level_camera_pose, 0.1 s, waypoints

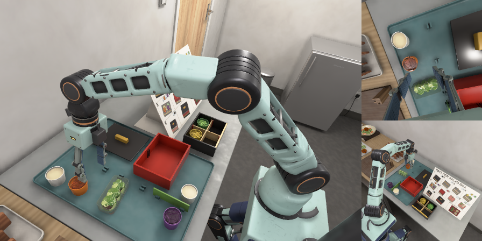R -207 569 414, -3 100 -9, 42 9 90, 70. Base. Camera 663, 8 64 76, 99 -12 0
R448642353497600491542509590070 B500500500

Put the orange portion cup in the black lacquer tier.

R438644348497599490542510590070
